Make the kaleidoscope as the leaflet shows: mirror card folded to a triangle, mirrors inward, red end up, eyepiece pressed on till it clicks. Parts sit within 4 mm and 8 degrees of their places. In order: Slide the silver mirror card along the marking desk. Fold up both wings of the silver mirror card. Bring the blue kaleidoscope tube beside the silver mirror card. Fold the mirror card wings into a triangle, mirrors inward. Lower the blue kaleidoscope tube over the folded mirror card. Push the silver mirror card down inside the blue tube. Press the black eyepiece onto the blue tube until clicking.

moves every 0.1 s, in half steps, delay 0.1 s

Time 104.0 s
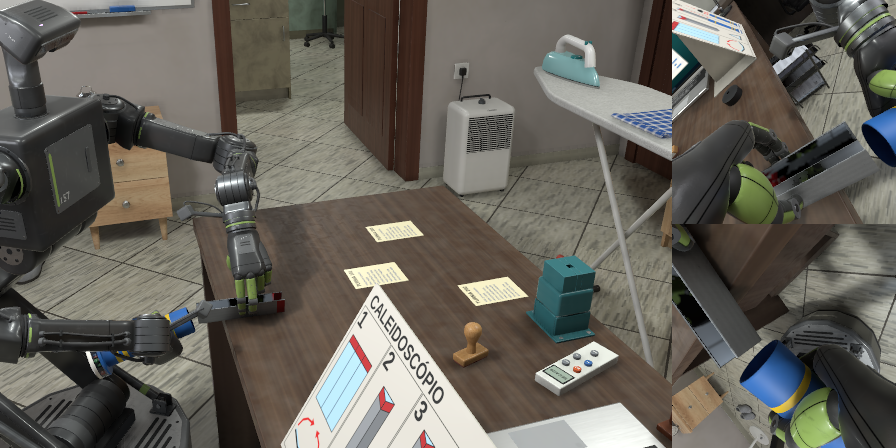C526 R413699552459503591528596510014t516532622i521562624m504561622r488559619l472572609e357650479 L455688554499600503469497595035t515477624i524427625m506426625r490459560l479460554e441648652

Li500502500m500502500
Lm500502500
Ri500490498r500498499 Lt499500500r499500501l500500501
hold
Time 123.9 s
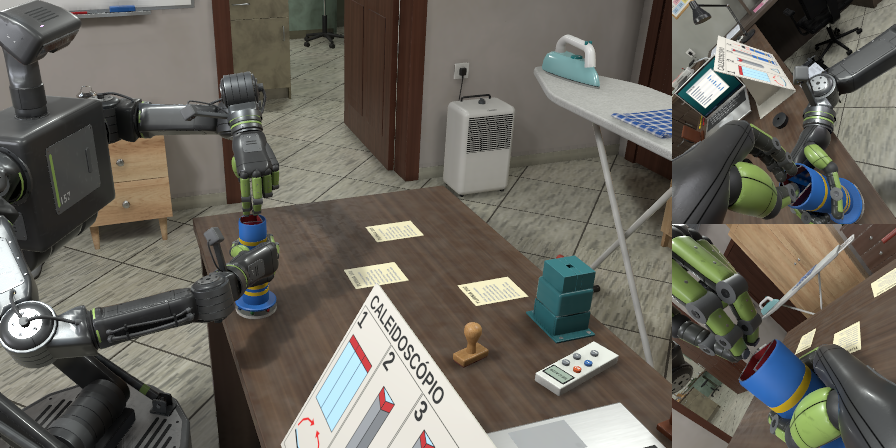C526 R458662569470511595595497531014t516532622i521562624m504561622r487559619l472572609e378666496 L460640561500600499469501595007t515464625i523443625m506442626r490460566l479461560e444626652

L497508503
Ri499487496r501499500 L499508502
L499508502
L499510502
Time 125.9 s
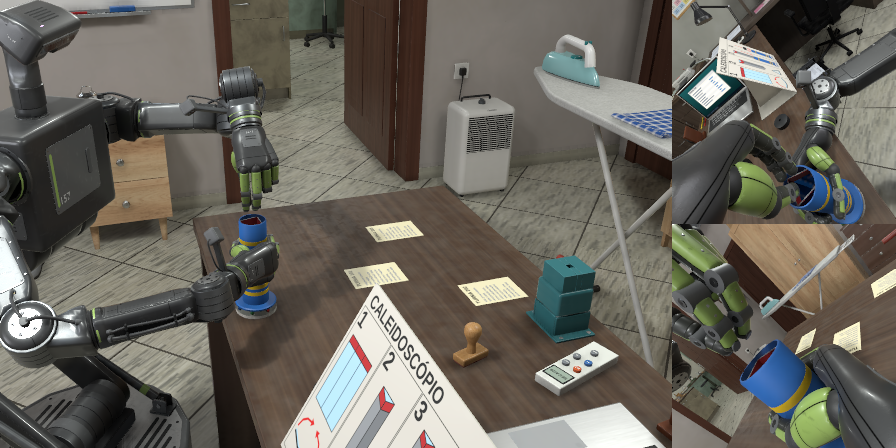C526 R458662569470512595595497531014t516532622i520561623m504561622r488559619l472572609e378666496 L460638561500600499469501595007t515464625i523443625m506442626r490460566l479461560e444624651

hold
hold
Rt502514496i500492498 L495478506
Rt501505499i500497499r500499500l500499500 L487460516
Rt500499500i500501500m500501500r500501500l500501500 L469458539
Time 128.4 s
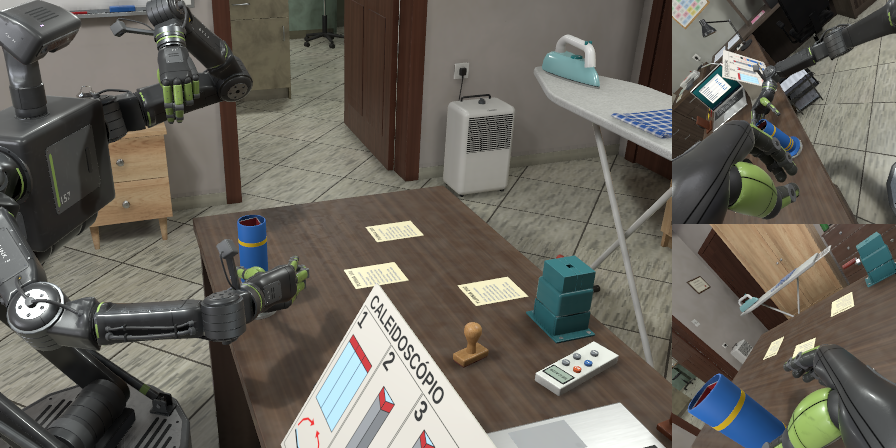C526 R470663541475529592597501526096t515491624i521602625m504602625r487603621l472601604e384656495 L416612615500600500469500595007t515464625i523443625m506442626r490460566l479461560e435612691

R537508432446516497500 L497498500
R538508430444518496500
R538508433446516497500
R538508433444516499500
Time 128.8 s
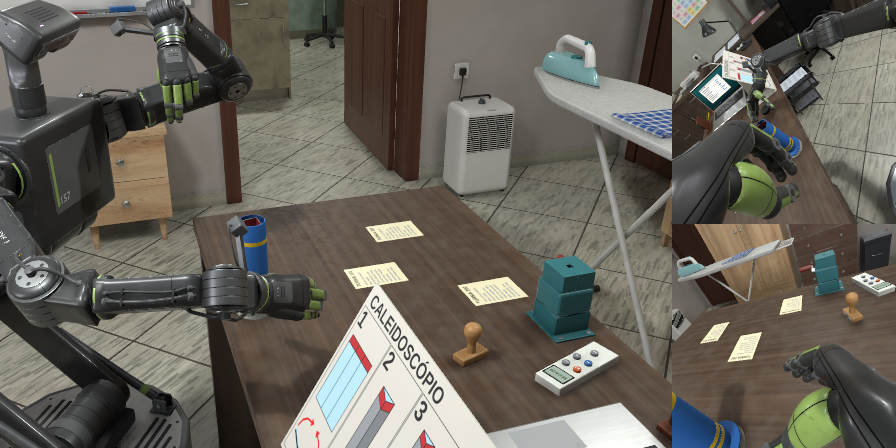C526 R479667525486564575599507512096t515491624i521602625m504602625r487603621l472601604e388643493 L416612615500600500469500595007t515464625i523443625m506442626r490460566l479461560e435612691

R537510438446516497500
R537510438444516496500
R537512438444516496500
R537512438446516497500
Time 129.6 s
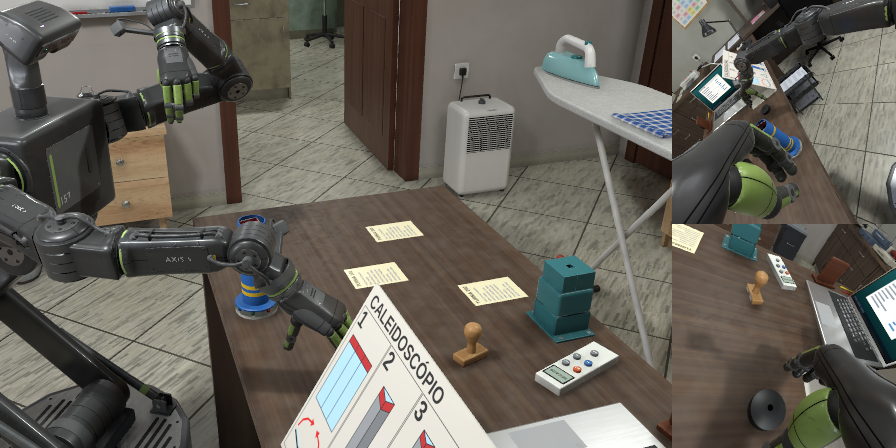C526 R496674493499600508599503484096t515491624i521602625m504602625r487603621l472601604e398628501 L416612615500600500469500595007t515464625i523443625m506442626r490460566l479461560e435612691

R503500497
hold
hold
hold
hold
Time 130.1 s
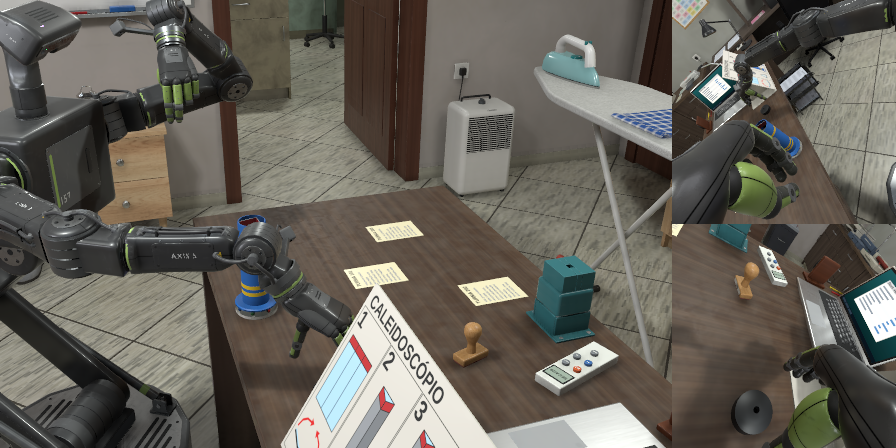C526 R498675491500600501598500482096t515491624i521602625m504602625r487603621l472601604e399628502 L416612615500600500469500595007t515464625i523443625m506442626r490460566l479461560e435612691

hold
L497500500
hold
L497498500
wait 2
Ri501500500
Rt500499500i501501500m501501501r500492501l500499501
Rt500498499i502502499m501502500r500469496l502480506
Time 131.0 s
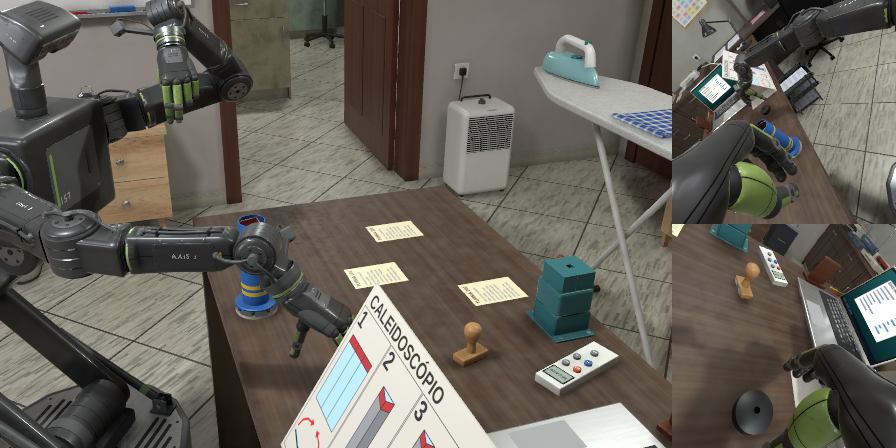C526 R498675491500600501598500482096t515491624i521602625m504602625r487603621l472601604e399628502 L416612615500600500469500595007t515464625i523443625m506442626r490460566l479461560e435612691

Rt500497499i502503499m502503500r502442471l505450497
Ri502503499m502503500r502451452l507441469
Rr502476453l504464452
Rr501496474l502490465
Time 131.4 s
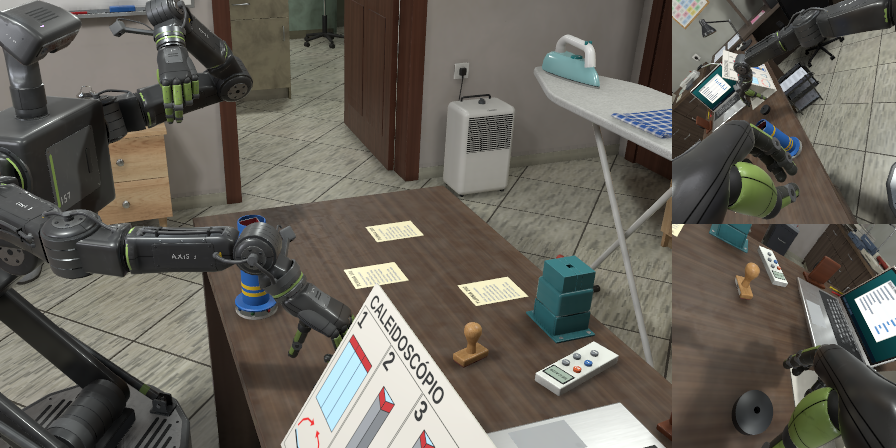C526 R498675491500600501598500482096t515488623i523605624m506605625r489544592l477548598e399628502 L416612615500600500469500595007t515464625i523443625m506442626r490460566l479461560e435612691

Rl500501484
Rl500501496
Rl500501497
hold
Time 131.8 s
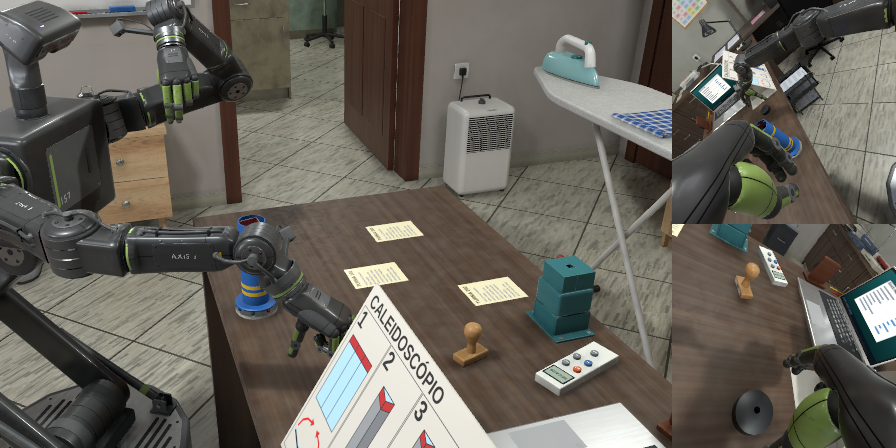C526 R498675491500600501598500482096t515488623i524606624m506606625r490540566l478539561e399628502 L416612615500600500469500595007t515464625i523443625m506442626r490460566l479461560e435612691

hold
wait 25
R499508502t500510501i500492501m500494500
R500522500497502500500i500486501m500488500
R502536501t500508501i500493501m500488500
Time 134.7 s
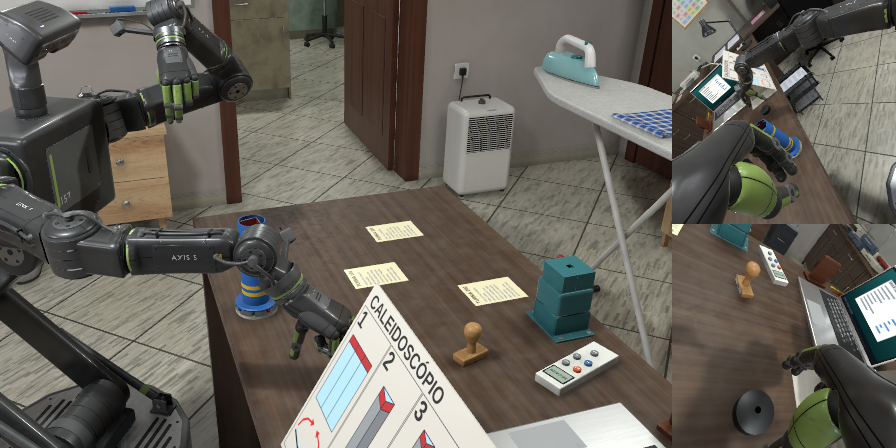C526 R498676491500600501598500482092t515494624i524600625m506602625r490540566l478539560e399629502 L416612615500600500469500595007t515464625i523443625m506442626r490460566l479461560e435612691

R503546503t500506500i500495500m500495500
R503550503t500503500i500499500m500501500
R500548500t500511501i500494500m500497500r500500499l500500499
R497538500t500502500i501500500m500499500r500500499l501500500
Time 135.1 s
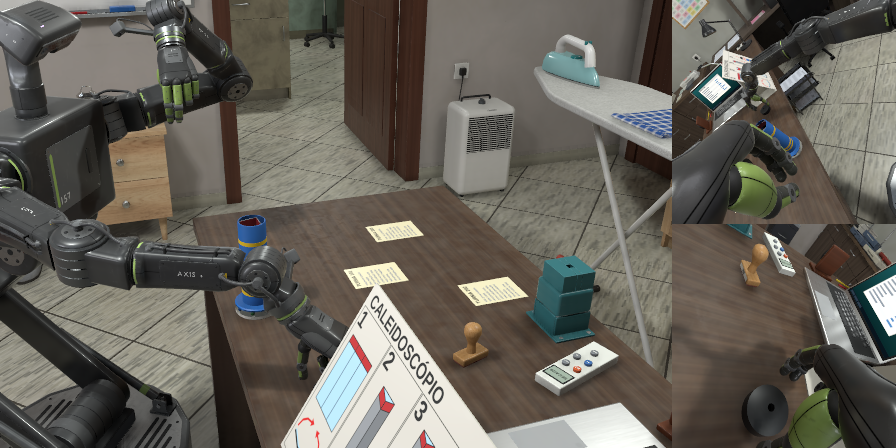C526 R499687491499600500598501481078t515501624i524593625m506595625r490540566l478539560e400634504 L416612615500600500469500595007t515464625i523443625m506442626r490460566l479461560e435612691

R499526502t500510500i500496500m500494499r500500499l501500499
R499512502t500496500i500501500m500499500r500500501l500500501
hold
hold
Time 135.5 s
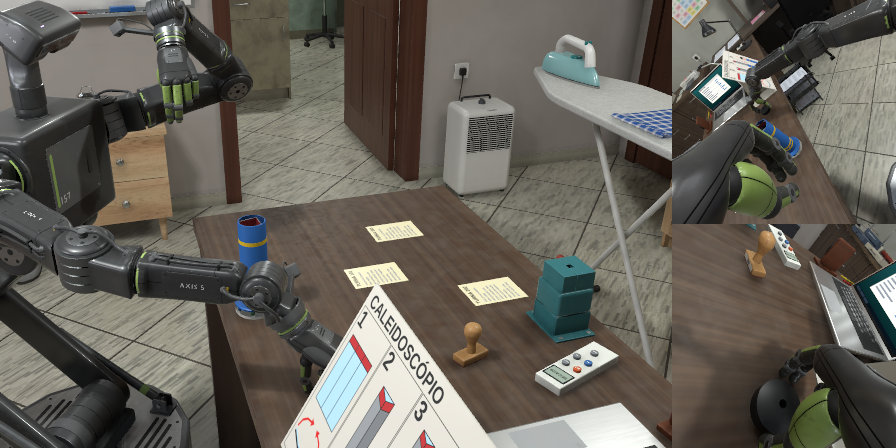C526 R499692491499600500598501481070t515506625i524591626m506591625r490540566l479539560e401637506 L416612615500600500469500595007t515464625i523443625m506442626r490460566l479461560e435612691

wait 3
R497496500
hold
R497496500
hold
hold
Rt500503500i500496500m500495500
hold
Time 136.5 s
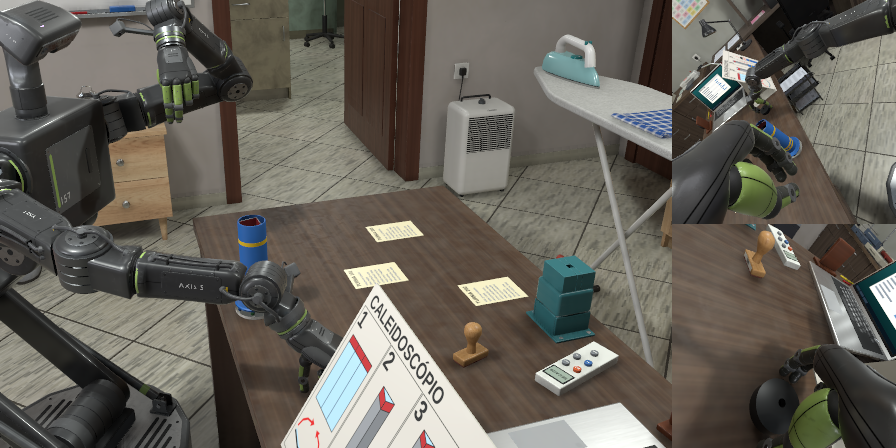C526 R499692491499600500598500481075t515502625i524592626m506591625r490540566l478539560e401637505 L416612615500600500469500595007t515464625i523443625m506442626r490460566l479461560e435612691

Ri500496500m500495500
Rt500502500i500496500m500495500
Rt500502500i500496500m500495500
Rt500502500i500496500m500495500
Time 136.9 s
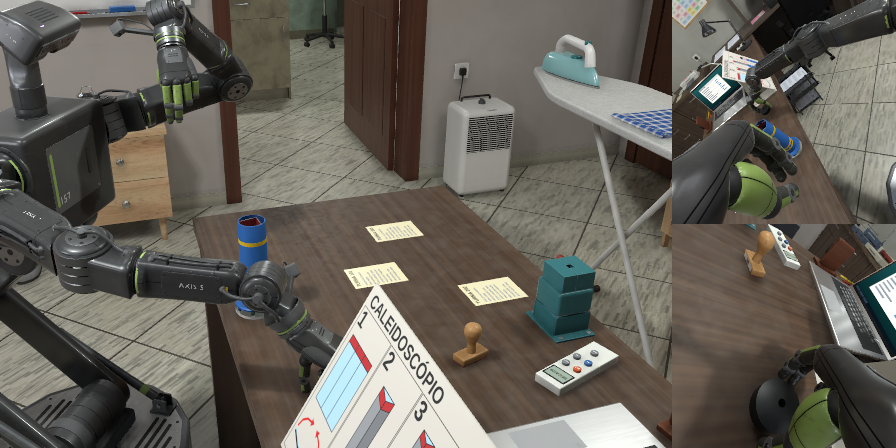C526 R499692491499600500598500481066t515505625i524586626m506585625r490540566l478539560e401637505 L416612615500600500469500595007t515464625i523443625m506442626r490460566l479461560e435612691

Rt500502500i500495500m500495500
Rt500503500i500495500m500495500
Ri500495500m500495500
Rt500499500i500495500m500498500
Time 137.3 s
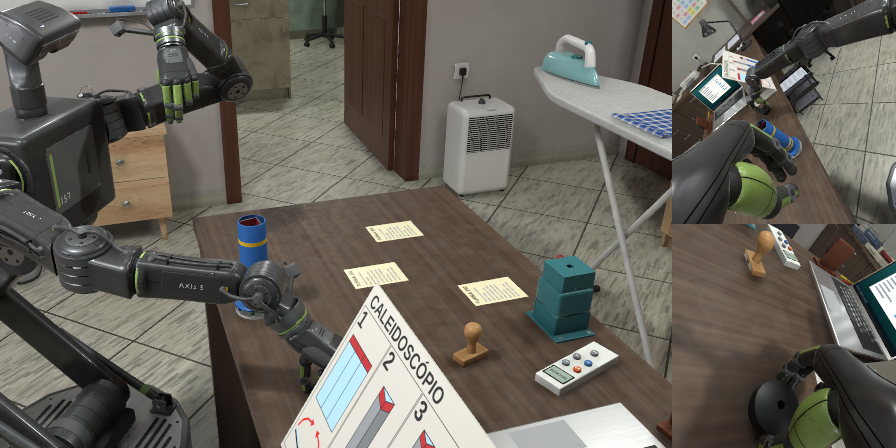C526 R499692491499600500598500481058t515507625i524580626m506579626r490540566l478539560e401637505 L416612615500600500469500595007t515464625i523443625m506442626r490460566l479461560e435612691

Rt500498500i500495500m500500499
Rt500516499i499493499m500492498r500500498l501500498
Rt502536494i498487497m500484495r500500497
Rt504548487i498480495m499479493r500500497l501500497
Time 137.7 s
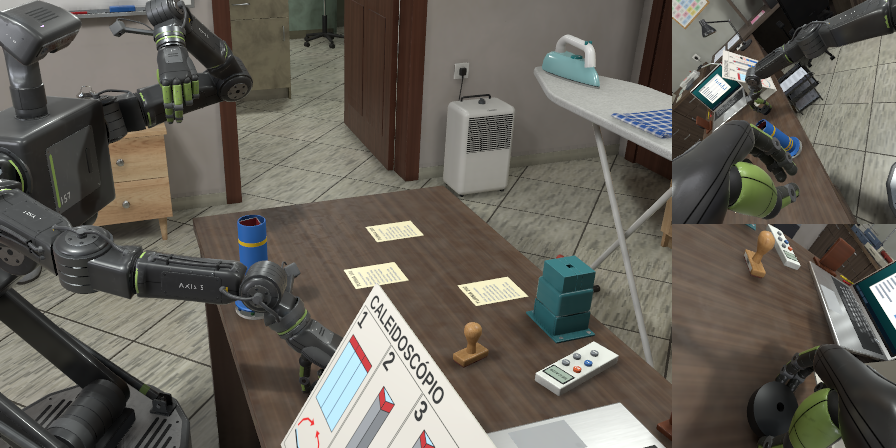C526 R499692491499600500598500481055t515507625i524576626m506576625r490540566l479539560e401637505 L416612615500600500469500595007t515464625i523443625m506442626r490460566l479461560e435612691

R497488500t504546488i498479495r500500497
R497472500t504547486i498475494m500476492r500500497l501500497
R495452509498500499500m500476492r500500497
R493436528r500500497l500500498
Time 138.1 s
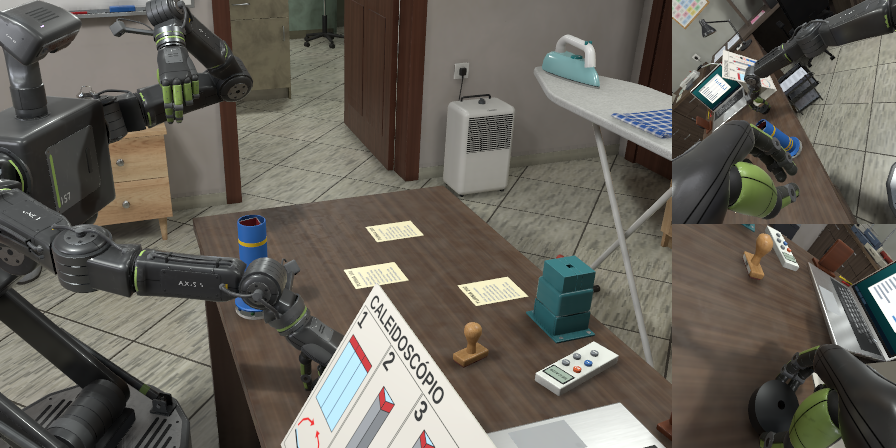C526 R499689491499600500598500481051t515510625i524577625m506576625r490540562l479539556e400636505 L416612615500600500469500595007t515464625i523443625m506442626r490460566l479461560e435612691

R489428552497500503500r500500497l500500498e488456486
R483430581496500505500
R478432598496502502500r500501498l500501498
R474434600496502502500
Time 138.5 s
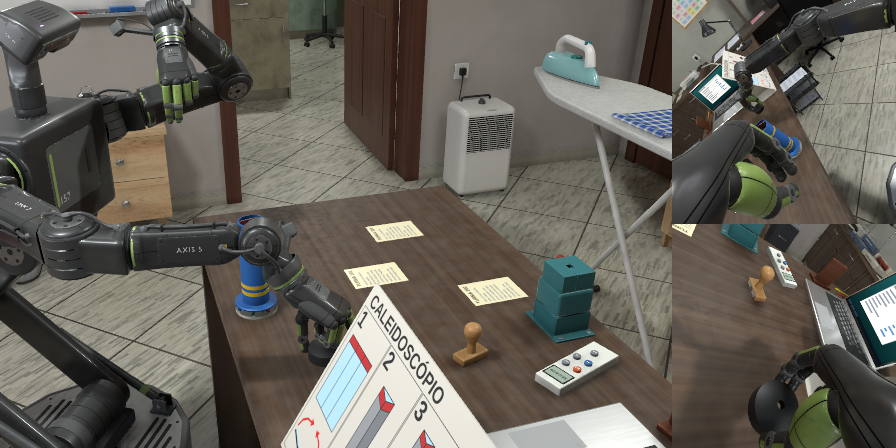C526 R497675502499600498598501481051t515510625i525577625m506575625r490540559l479539553e398627501 L416612615500600500469500595007t515464625i523443625m506442626r490460566l479461560e435612691

R468430595498500499500
R460426591501498496500r499501499l500501499
R454422583503498497500e487458494
R449418577507496498500
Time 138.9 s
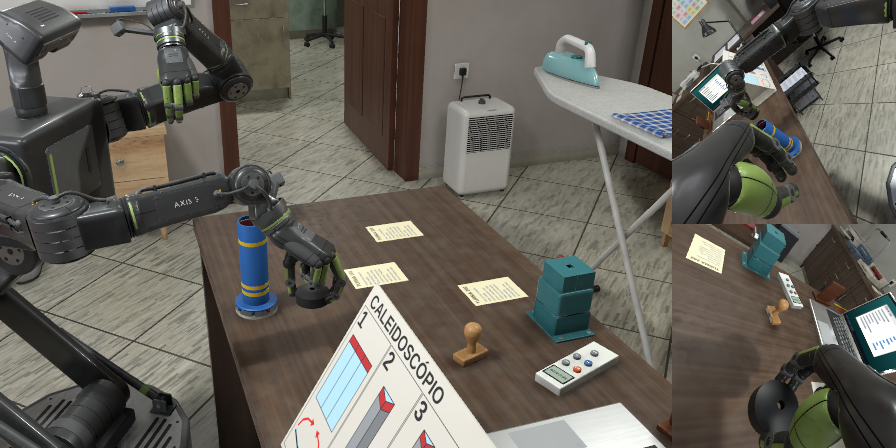C526 R491660523501600496598499481051t515510625i525577625m506575625r490541557l479541552e396620499 L416612615500600500469500595007t515464625i523443625m506442626r490460566l479461560e435612691

R444416576508496499500r500501499l500501499
R444418570507496501500
R440422572506496502500
R436428574505496504500e497454513
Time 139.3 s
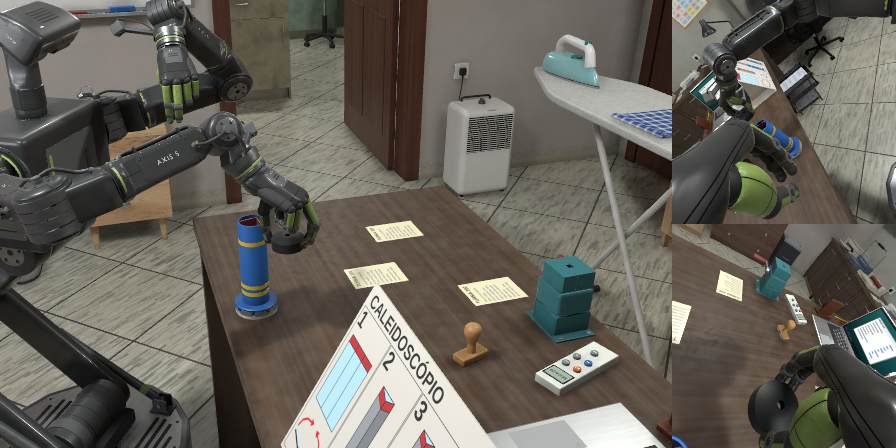C526 R479643540502600500598498483051t515510625i525577625m506575625r490542556l478542551e393611498 L416612615500600500469500595007t515464625i523443625m506442626r490460566l479461560e435612690

R430444577500500503500
R425470581496504502500
R439500564496504502500
R469524532
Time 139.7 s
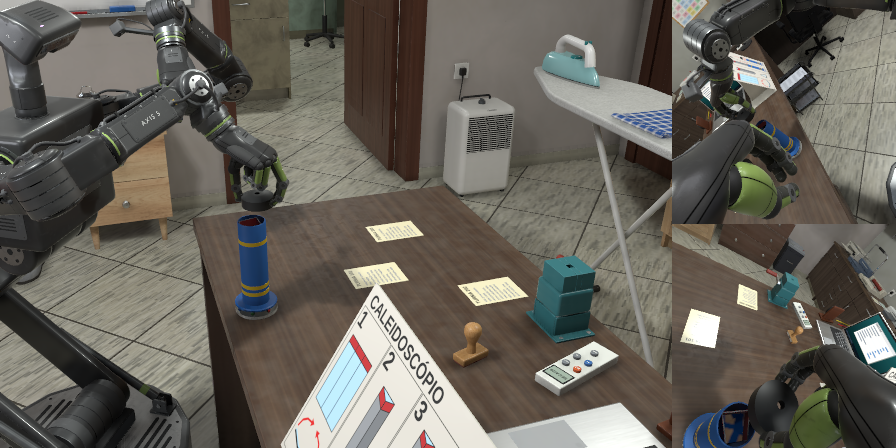C526 R464631556501600500598499482051t515510625i525577625m506575625r490542556l478542551e393602502 L416612615500600500469500595007t515464625i523443625m506442626r490460566l479461560e436612691

R492534507
R498528499
R498516499
hold
